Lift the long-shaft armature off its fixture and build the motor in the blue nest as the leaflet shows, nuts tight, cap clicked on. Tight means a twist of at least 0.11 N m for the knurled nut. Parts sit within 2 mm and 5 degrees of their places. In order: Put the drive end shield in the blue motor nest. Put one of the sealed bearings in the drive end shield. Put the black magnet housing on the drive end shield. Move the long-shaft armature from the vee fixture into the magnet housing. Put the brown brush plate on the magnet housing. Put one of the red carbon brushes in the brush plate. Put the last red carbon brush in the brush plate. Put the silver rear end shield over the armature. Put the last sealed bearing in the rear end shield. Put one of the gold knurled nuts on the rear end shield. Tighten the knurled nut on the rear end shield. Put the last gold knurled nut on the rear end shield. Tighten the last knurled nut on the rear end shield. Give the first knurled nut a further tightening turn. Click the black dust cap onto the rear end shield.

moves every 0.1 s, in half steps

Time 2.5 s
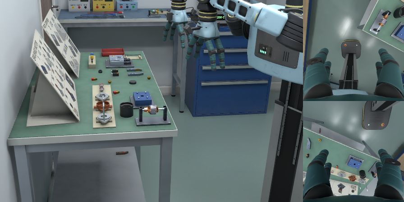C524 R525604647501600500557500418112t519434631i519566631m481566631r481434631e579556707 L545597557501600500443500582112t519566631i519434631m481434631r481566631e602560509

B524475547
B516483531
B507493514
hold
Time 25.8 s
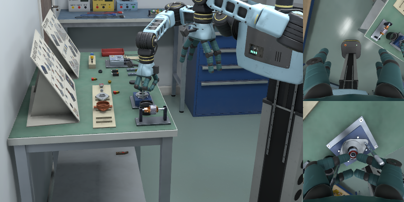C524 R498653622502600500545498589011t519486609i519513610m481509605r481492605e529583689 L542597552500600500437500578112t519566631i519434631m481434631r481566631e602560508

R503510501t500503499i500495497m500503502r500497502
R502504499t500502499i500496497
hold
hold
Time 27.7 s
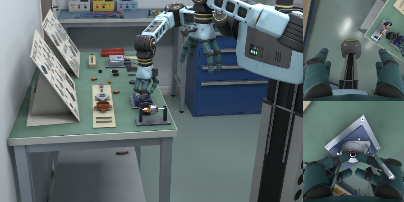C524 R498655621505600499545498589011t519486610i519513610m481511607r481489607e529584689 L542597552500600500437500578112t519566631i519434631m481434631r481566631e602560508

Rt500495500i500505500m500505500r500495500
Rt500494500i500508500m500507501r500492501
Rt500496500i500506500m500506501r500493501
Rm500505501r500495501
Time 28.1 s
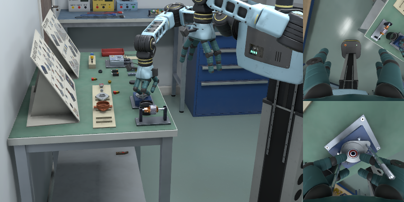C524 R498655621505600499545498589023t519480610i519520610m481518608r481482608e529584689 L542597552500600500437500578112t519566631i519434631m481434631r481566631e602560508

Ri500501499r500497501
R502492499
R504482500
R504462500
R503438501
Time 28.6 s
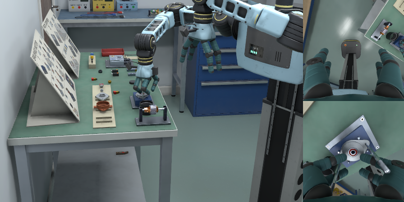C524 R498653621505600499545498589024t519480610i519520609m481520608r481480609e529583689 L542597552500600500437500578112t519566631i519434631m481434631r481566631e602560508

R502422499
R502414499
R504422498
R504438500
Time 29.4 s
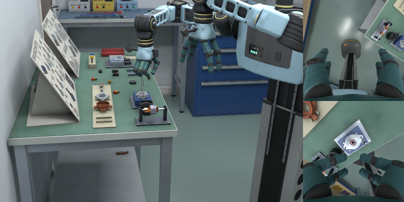C524 R498635621505600499545498589024t519480610i519520609m481520608r481480609e530580690 L542597552500600500437500578112t519566631i519434631m481434631r481566631e602560508

hold
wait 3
Rt500498502i500502503m500502503r500498503
Rt500489512i500511513m500511513r500488513
Rt500474520i500528521m500528521r500472521
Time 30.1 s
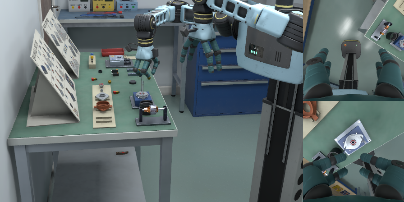C524 R498635621505600499545498589029t519477613i519523613m481523612r481478613e530581690 L542597552500600500437500578112t519566631i519434631m481434631r481566631e602560508

Rt500464519i500539519m500539520r500461519
Rt500466510i500535511m500535512r500465511
Ri500520503m500520503r500480503
Rt500490499i500511499m500511499r500489499
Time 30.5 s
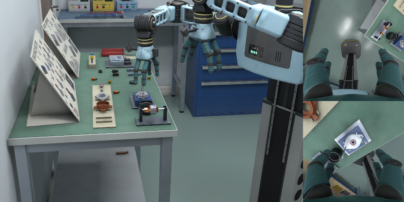C524 R498635621505600499545498589108t519437632i519561632m481561632r481439632e530581690 L542597552500600500437500578112t519566631i519434631m481434631r481566631e602560508

Ri500505499r500495499
Ri500503500
R503488501t500512500i500488500m500488500r500512500
R503472501m500488500
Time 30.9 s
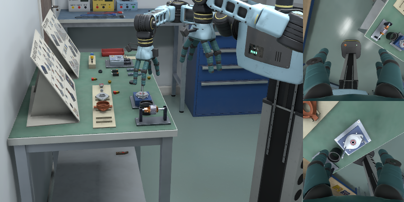C524 R498635621505600499545498589111t519436631i519564631m481564631r481436631e530581690 L542597552500600500437500578112t519566631i519434631m481434631r481566631e602560508

R493462483t500511500m500489500r500512500
R472458453501500502500t500510499i500490499m500490499r500511499
R449466417502502504500t500511500i500489500m500489500r500511500
R427480387500504506500t500511500i500488500m500489500r500512500
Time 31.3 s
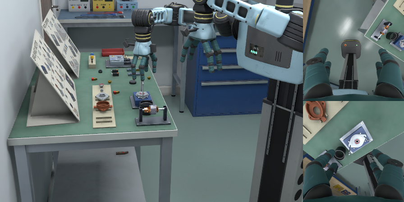C524 R494629616504600499545499589080t519452631i519549631m481549631r481452631e525586684 L542596552500600500437500578112t519566631i519434631m481434631r481566631e602560508

R420506375500504506500t500511500i500488500m500488500r500511500
R425540375501504508500t500505500r500509500
R441570399t500503500i500496500m500497500r500504500
R463590431t500506499i500492499m500492499r500508499
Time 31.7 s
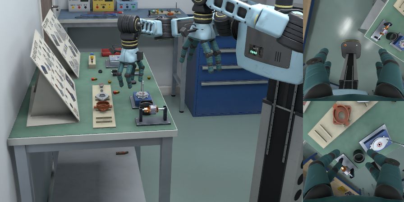C524 R482633598503600500547499588061t519461631i519538631m481539631r481462631e515596664 L542597552500600500437500578112t519566631i519434631m481434631r481566631e602560508

R480588463t500514498i500480497m500481497r500519497
R493574483t500504500i500494500m500493500r500506500
R498552494t500496501i500505501m500504501r500495501
R501532497m500510501
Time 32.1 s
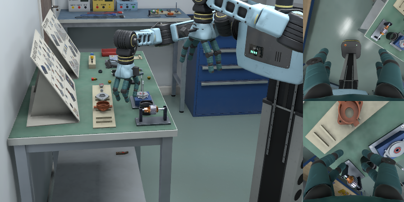C524 R479645593501600500547499588045t519468631i519529631m481529631r481471631e515601659 L542597552500600500437500578112t519566631i519434631m481434631r481566631e602560508

R502518499
Rr500496500
hold
hold
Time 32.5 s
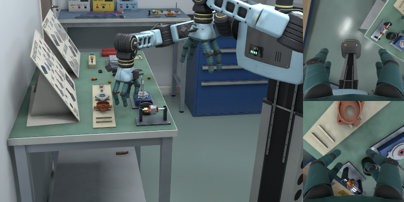C524 R479648593501600500547500588057t519463631i519536631m481537631r481463631e515601660 L542597552500600500437500578112t519566631i519434631m481434631r481566631e602560508

hold
hold
R504484500
R504466500
R514436503
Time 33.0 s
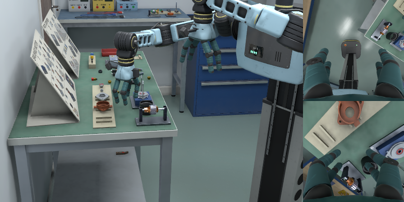C524 R479645593500600500547500588057t519463631i519537631m481537631r481463631e515601660 L542597552500600500437500578112t519566631i519434631m481434631r481566631e602560508

R526414506
R557404518
R586410525
R600450532
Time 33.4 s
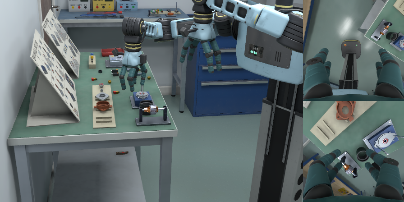C524 R487631595500600499547501588057t519463631i519537631m481537631r481463631e515597663 L542597552500600500437500578112t519566631i519434631m481434631r481566631e602560508

R597494531
R572536522
R544560512
R521572504
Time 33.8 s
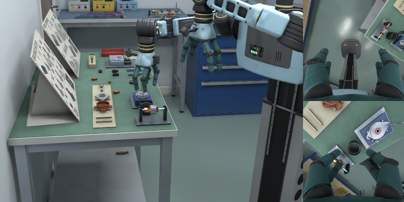C524 R497636599500600500547500588057t519463631i519537631m481537631r481463631e518596671 L542597552500600500437500578112t519566631i519434631m481434631r481566631e602560508

R512572502
R505562502
R505546502
R503530501
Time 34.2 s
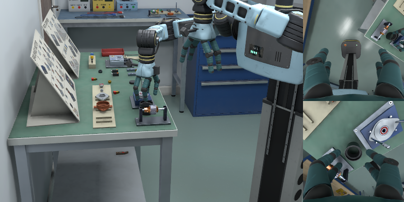C524 R498646599501600500547500588057t519463631i519537631m481537631r481463631e519598672 L542597552500600500437500578112t519566631i519434631m481434631r481566631e602560508

R504520500
hold
hold
hold
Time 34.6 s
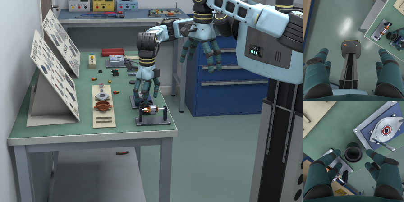C524 R498648599501600500547500588057t519463631i519537631m481537631r481463631e520598672 L542597552500600500437500578112t519566631i519434631m481434631r481566631e602560508

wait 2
R502510499
R504522498
R504534498
R504538498
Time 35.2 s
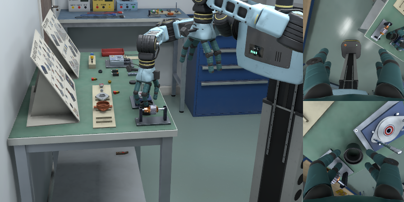C524 R498650599501600500547500588057t519463631i519537631m481537631r481463631e520599672 L542597552500600500437500578112t519566631i519434631m481434631r481566631e602560508

R502534499
R503526501
R503518501
hold
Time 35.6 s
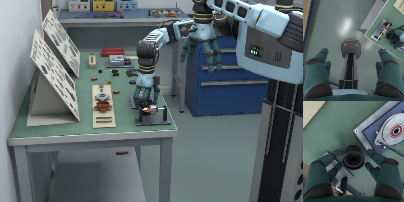C524 R498655599501600500547500588057t519463631i519537631m481537631r481463631e520601672 L542597552500600500437500578112t519566631i519434631m481434631r481566631e602560508

R502506499
hold
hold
hold
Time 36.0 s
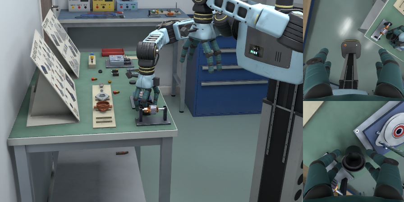C524 R498656599501600500547500588057t519463631i519537631m481537631r481463631e520601672 L542597552500600500437500578112t519566631i519434631m481434631r481566631e602560508

R504498500
hold
Rt500506500i500494500m500494500r500506500
Rt500512500i500488500m500488500r500512500
Rt500512500i500488500m500488500r500512500
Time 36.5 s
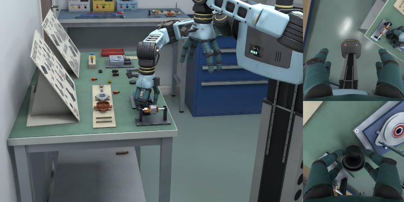C524 R498656599501600500547500588043t519470632i519530632m481530631r481469631e520601672 L542597552500600500437500578112t519566631i519434631m481434631r481566631e602560508

Rt500502499i500496499m500496499r500504499
Rt500506498i500490497m500491498r500510497
Rt500512496i500481494m500483495r500517495
R502496499
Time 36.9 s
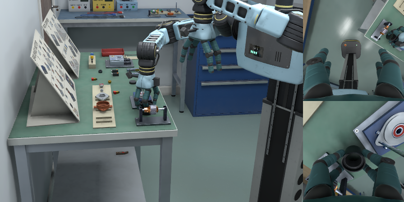C524 R498656599501600500547500588037t519474630i519526631m481526630r481475630e520601672 L542597552500600500437500578112t519566631i519434631m481434631r481566631e602560508

R502486499t500510497i500484495m500486496r500514496e496488500
R502472499t500509498i500484496e496488500
R503458501
R504450500
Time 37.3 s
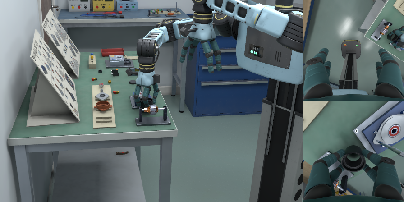C524 R498652599500600500547500588036t519474630i519526631m481525630r481475630e520599672 L542597552500600500437500578112t519566631i519434631m481434631r481566631e602560508

R504452500t499510498i500483495m500485496r500514496
R504460498t499512497i500480494m500483495r500517495
R502472499t499514497i500478493m500480494r500519494
R502480499t500514496i500477492m500479493r500520493
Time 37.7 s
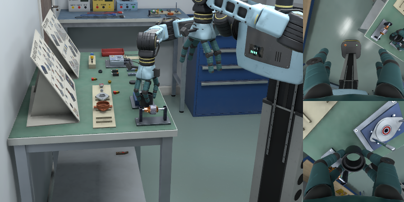C524 R498647599500600500547500588036t519474630i519526631m481525630r481475630e519598672 L542597552500600500437500578112t519566631i519434631m481434631r481566631e602560508

hold
hold
hold
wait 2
R504482500
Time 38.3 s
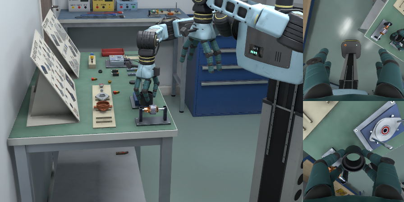C524 R498646599501600500547500588036t519474630i519526631m481525630r481475630e519597672 L542597552500600500437500578112t519566631i519434631m481434631r481566631e602560508

R504466500
R504444500
R502428499
R502418499
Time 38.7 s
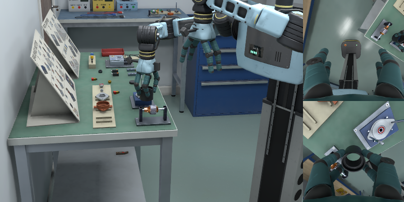C524 R498640599500600500547500588036t519474630i519526631m481525630r481475630e519596672 L542597552500600500437500578112t519566631i519434631m481434631r481566631e602560508

R502414504500506500500
R499418524500528500500
R494428548500554500500
R488450576500584500500
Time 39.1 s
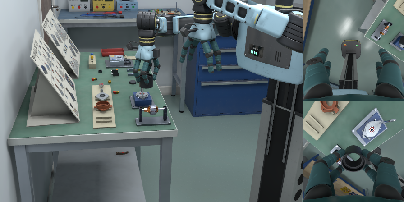C524 R497627602500600499557500582035t519474630i519526631m481525630r481475630e518593673 L542597552500600500437500578112t519566631i519434631m481434631r481566631e602560508

R485470595500604500500
R485486599501608497500
R485492590499600498500
R490496569502580499500
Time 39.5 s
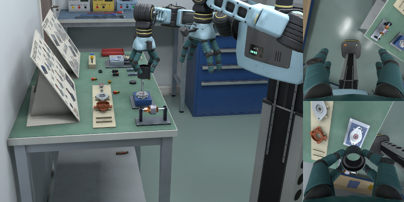C524 R494624616501600499591500541035t519474630i519526631m481525630r481475630e525585685 L542597552500600500437500578112t519566631i519434631m481434631r481566631e602560508

R493496551502558499500
R496496532502538499500
R498498520500524500500
R501512513
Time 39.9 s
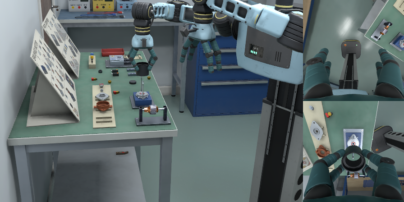C524 R493624623501600499599499515035t519474630i519526631m481525630r481475630e529580689 L542597552500600500437500578112t519566631i519434631m481434631r481566631e602560508

R502530506
R503550503
R504564500
R504572500
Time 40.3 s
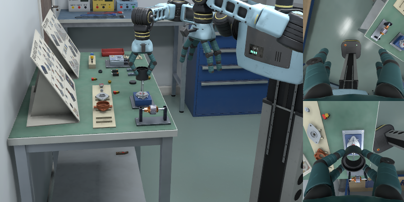C524 R493631623501600499599499513035t519474630i519526631m481525630r481475630e530579690 L542597552500600500437500578112t519566631i519434631m481434631r481566631e602560508

R504572500
R504562500t499514496i501477492m501479493r501520494
R504546500
R504532500i501477492m501479493r501520494
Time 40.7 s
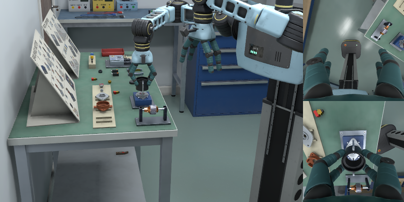C524 R493641623501600499599499513036t519474630i519526631m481525630r481475630e530580690 L542597552500600500437500578112t519566631i519434631m481434631r481566631e602560508

R504518500i501477492m501479493r501520494
R502510499i501477492m501479493r501520494
Ri501477492m501479493r501520493
Ri501477492m501479493r501520493
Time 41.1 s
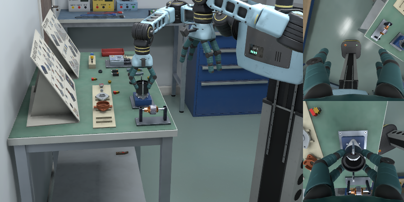C524 R493644623501600499599499513036t519474630i519526631m481525630r481475630e530581690 L542597552500600500437500578112t519566631i519434631m481434631r481566631e602560508

Ri501477492m501479493r501520493
Ri501477492m501479493r501520493
R504496500i501477492m501479492r501520493
Ri501477492m501479492r502520493
Ri502477492m502479493r502520493
Ri502477492m502479493r502520493
Ri502477492m502479493r502520493
Ri502477492m502479493r502520493
R502500499i502477492m502479493r502520493
R502504499i502477492m502479493r502520493
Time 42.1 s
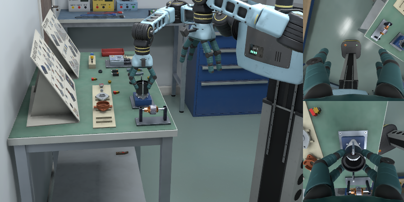C524 R493644623501600499599500513036t519474630i519526631m481525630r481475630e530581690 L542597552500600500437500578112t519566631i519434631m481434631r481566631e602560508

R504508498i502477492m502479493r502520493
R504510500i502477492m502479493r502520494
R504510500i502477492m502479493r502520494
Ri502477492m502479493r502520494
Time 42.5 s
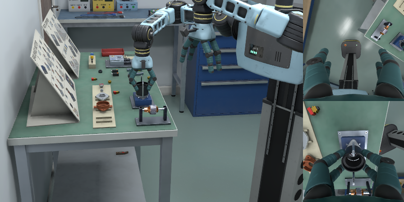C524 R493646623501600499599499513036t519474630i519526631m481525630r481475630e530581690 L542597552500600500437500578112t519566631i519434631m481434631r481566631e602560508

R503504501i502477492m502479493r502520493
Ri502477492m502479493r502520493
Ri502477492m502479493r502520493
Ri502477492m502479493r502520494
Ri502477492m502479493r502520494
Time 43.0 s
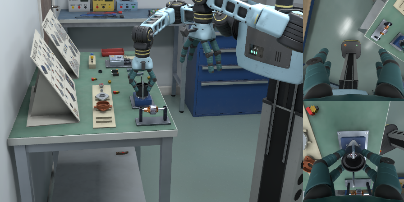C524 R493647623501600499599500513037t519473631i519527631m481525630r481475631e530581690 L542597552500600500437500578112t519566631i519434631m481434631r481566631e602560508

Ri502477492m502479493r502520494
Ri502477492m502479492r502520493
Ri502477492m502479492r502520493
Rt499510497i502482494m502484495r502515495
Rt500503500i501494499m501495499r501505499
Rt500499500i500501500m500501500r500499500
Rt500497500i500503500m500503500r500497500
Rt500495500i500505500m500505500r500495500
Rt500491500i500509500m500510500r500490500
Rr500490500
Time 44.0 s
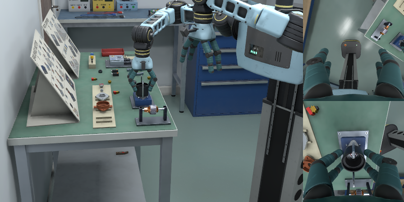C524 R493647623501600499599500513051t519466631i519533631m481532631r481468631e530581690 L542597552500600500437500578112t519566631i519434631m481434631r481566631e602560508

Rt499496500i500505500m500506500r500494500
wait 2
R504496498
R504486498
R504472498
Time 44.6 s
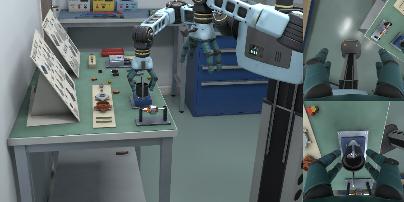C524 R493646623501600499599500513056t518464631i519536631m481536631r481464631e530581690 L542597552500600500437500578112t519566631i519434631m481434631r481566631e602560508

R503448501
R503428501
R503416501
R504418498
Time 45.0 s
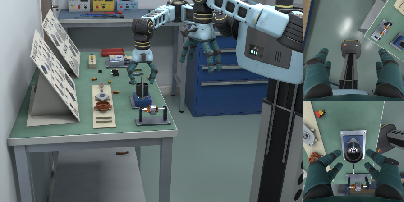C524 R493637623500600499599500513056t518464631i519536631m481536631r481464631e531580691 L542597552500600500437500578112t519566631i519434631m481434631r481566631e602560508

R504432498
R504450498
R503468501
R503478501
